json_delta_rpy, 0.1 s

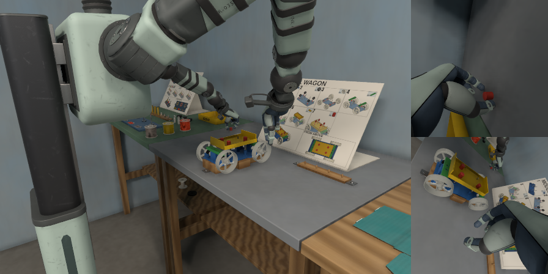R 422 -199 142, 0 1 -100, 55 84 0, 13, tips 12 21 105, 13 57 105, 5 37 62, -9 34 55. L 716 350 16, 13 35 -93, -96 26 -3, 14, tips 13 -21 104, 13 -58 105, 5 -37 63, -9 -34 55. Base. Camera -120 -728 374, 51 81 -28, 84 -54 -4

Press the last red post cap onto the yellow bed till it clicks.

{"left": {"position": {"x": -0.9, "y": 0.5, "z": 0.4}, "grip": 0.13, "thumb": {"thumb_x": -0.1, "thumb_y": -3.2, "thumb_z": 0.1}, "index": {"index_x": 0.1, "index_y": 3.8, "index_z": -0.2}}}
